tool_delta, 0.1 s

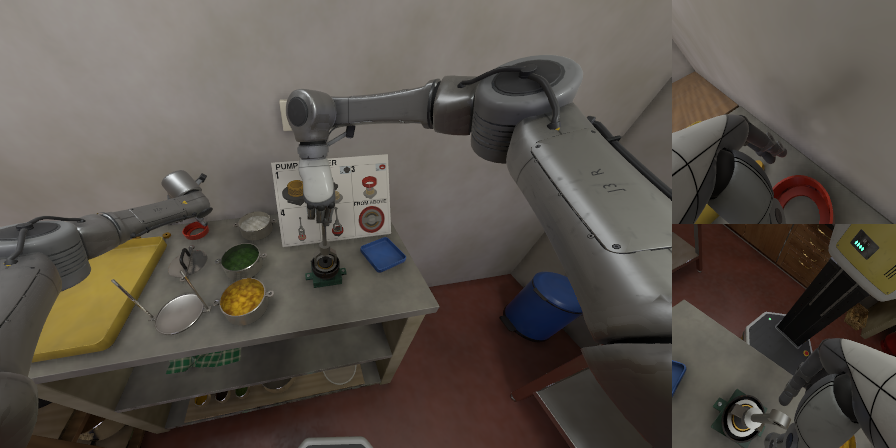R -31 347 450, -6 94 34, 15 34 -93, 19, tips 15 26 134, 17 75 136, 7 47 80, -11 43 71. L -549 538 658, 4 97 23, 98 0 -18, 101, tips 9 8 134, 26 -109 136, 6 -111 135, -11 -43 72. Base. Camera 603, 0 65 76, 100 0 0

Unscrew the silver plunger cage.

R500500500500500500493t501505500i500495500m500500500r499500500 L500500500500500500501t500500500i500498500m500500500r500500501 B500500500
